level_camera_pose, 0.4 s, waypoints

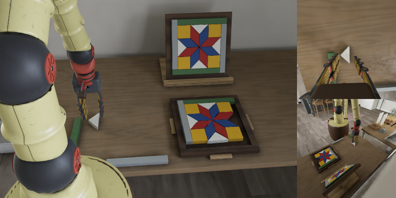R -212 803 758, 1 100 0, 100 -1 4, 49. Base. Camera 870, 0 70 72, 100 0 0
R447701439501600500600499504049 B500500500

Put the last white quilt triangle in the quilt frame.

R446701440500600500600500503049
